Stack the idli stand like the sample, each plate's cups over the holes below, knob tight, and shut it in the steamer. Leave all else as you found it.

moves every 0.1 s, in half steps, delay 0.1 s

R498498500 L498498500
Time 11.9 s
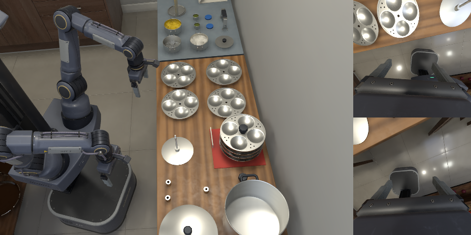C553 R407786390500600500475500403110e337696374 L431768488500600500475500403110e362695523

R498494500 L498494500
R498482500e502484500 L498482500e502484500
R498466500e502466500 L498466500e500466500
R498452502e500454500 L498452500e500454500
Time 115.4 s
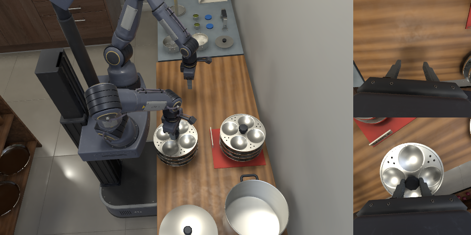C553 R468783431500600500455500411036e424673392 L487791511500600500485500401060e442675541

R496510502500620500500
R496508502500622498500
R496504502500618498512
R496502502500600500500
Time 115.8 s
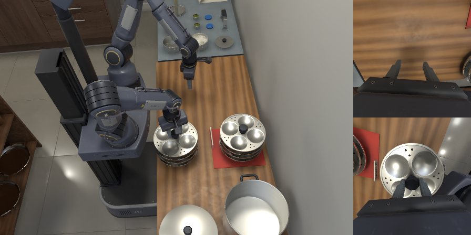C553 R468783431500600500403500474036e424672394 L487791511500600500485500401060e442675541

R498498502500572500500
R498498502500518498500
R498498500500464498500
R498500500500420500500e503504490
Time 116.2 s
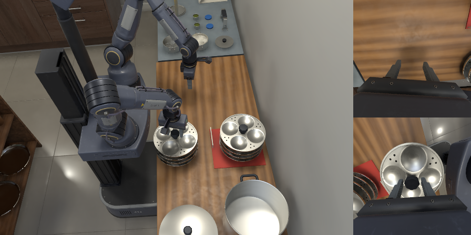C553 R468783431500600500402500522048e423671395 L487791511500600500485500401060e442675541

R498500500500394500500
R498500500500382500500
R498498500500382500500
R498498500500382500500
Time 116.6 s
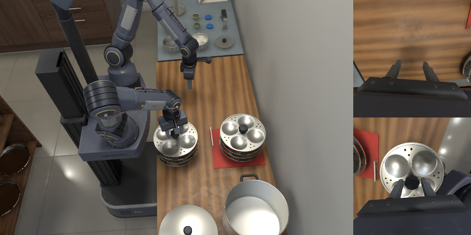C553 R468783431500600500410500456048e423672394 L487791511500600500485500401060e442675541

R498498500500382500500
R498500502498384500500
R498500500498382500500e507506486
R498500500500382500500
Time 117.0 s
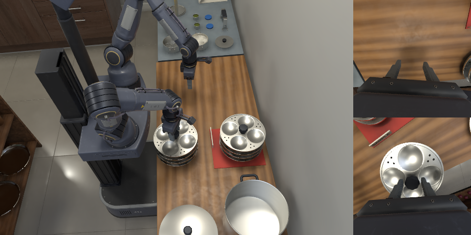C553 R468783431500600500473500404048e424673393 L487791511500600500485500401060e442675541

R498500500500384500500
R498500502500384500500
R498498500500382500500
R498498500500382500500
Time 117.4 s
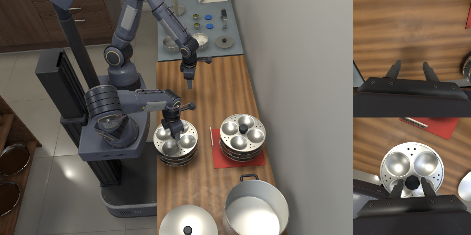C553 R468783431500600500553500415048e425674390 L487791511500600500485500401060e442675541

R498498500500384500500e507508484
R498500500500384500500
R498500500500382500500
R498500502500380498500
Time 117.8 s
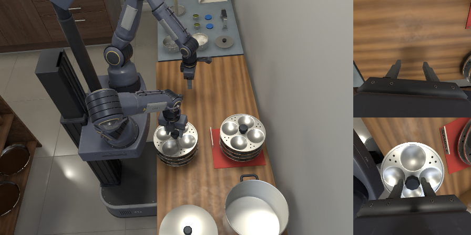C553 R468783431500600500596500472048e425675388 L487791511500600500485500401060e442675541

R498498502500382498500e505512480
R498498500498384500500
R498500500498384500500
R498500500500382500500
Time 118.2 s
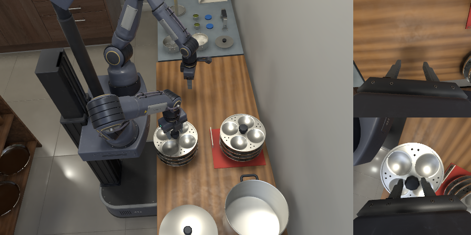C553 R468783431501600500585499553048e427677384 L487791511500600500485500401060e442675541

R498500500500382500500
R498498500500384500500e512526469
R498498500500384500500
R498500500500384500500
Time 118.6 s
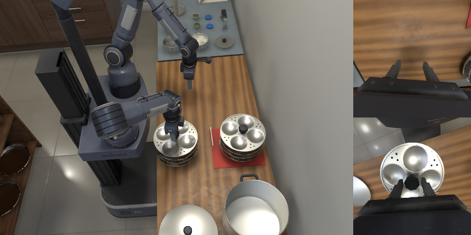C553 R468783431500600500506500600048e429681379 L487791511500600500485500401060e442675541

R498500502500388500460
R498500502500404500460
R498498500500426500460e519540465
R498498500500458500500
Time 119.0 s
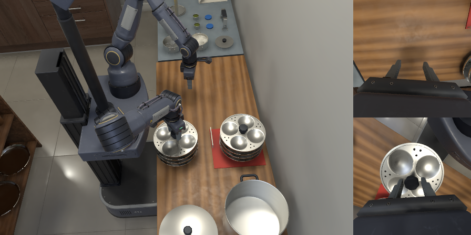C553 R468783431500600500440500580048e432688372 L487791511500600500485500401060e442675541

hold
R498500502500498500462
hold
hold
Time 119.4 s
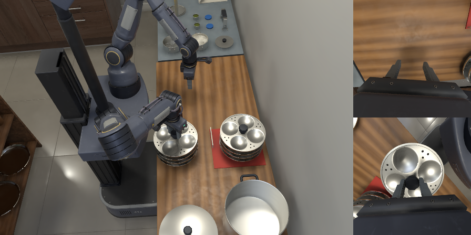C553 R468783431500600500421500562037e434691369 L487791511500600500485500401060e442675541

hold
R498502502500526500500
R498506502500556500500e497484516
R498508502500586500500
R498510502500608500500
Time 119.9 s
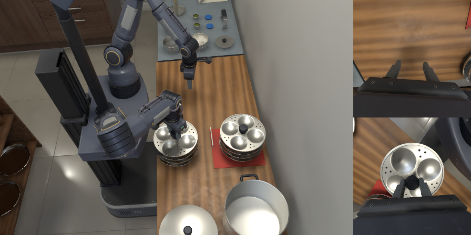C553 R468783431500600500433500575037e433690370 L487791511500600500485500401060e442675541

R498512502500618500500
R498512502500620500500e494474532
R496512500500620500500e496478528
R496512500500620500500e498482526
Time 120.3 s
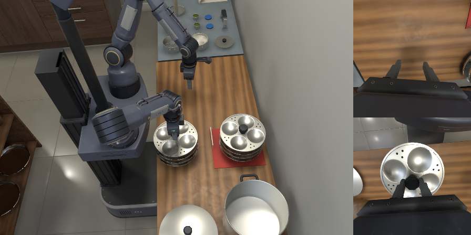C553 R468783431500600500505500600037e429682378 L487791511500600500485500401060e442675541

R496512500500622500500e498484524
R498512500500622500500e500488522
R498512502500620500500e503490518
R498512500500618500500e505492516
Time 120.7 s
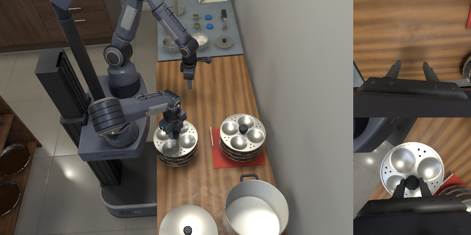C553 R468783431500600500572500570037e427678384 L487791511500600500485500401060e442675541

R496512500500620500500e505492514
R496512500500620500500e505494512
R496512500500620500500e505496510
R496512502500620500500e505496510
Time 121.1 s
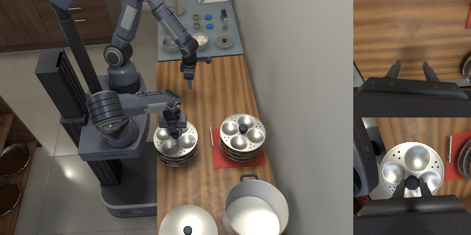C553 R468783431500600500599500483037e426675387 L487791511500600500485500401060e442675541

R496512502500620500500e507496509
R496512502502622500500e507496509
R496512500500620498500e508496507
R496512502500620498500
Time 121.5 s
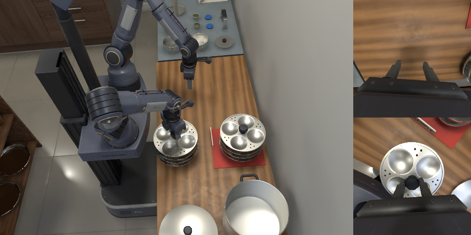C553 R468783431500600500562500421037e425674390 L487791511500600500485500401060e442675541

R496512502502620498500
R496512502500620498500
R496512502500620498500
R496512502500620498500
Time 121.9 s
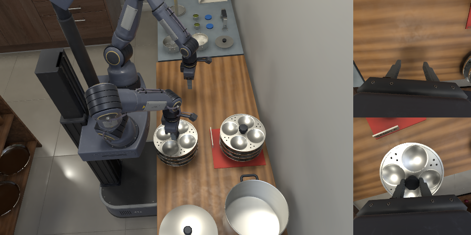C553 R468783431500600500473500404037e425673392 L487791511500600500485500401060e442675541

R496512502500622498500
R496510502500620498500
R496508502502622498500
R496506502500618498511
